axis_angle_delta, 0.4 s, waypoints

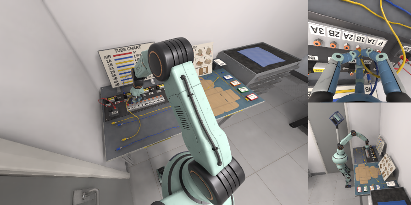R 553 143 76, 4 17 -98, 25 95 18, 5, tips 0 -9 146, 10 6 146, -10 6 146. Base. Head -20 53. Camera 38 185 709, 56 -21 -80, -34 -94 0

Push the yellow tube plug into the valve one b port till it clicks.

position: 0.0 0.0 -1.6; rotation: -1.00 0.04 0.05 0.2; gripper: 4.1; thumb: 0.0 3.0 -2.3; index: -3.9 -2.2 -3.9; middle: 3.9 -2.2 -3.8
base: 0.0 0.0 0.0
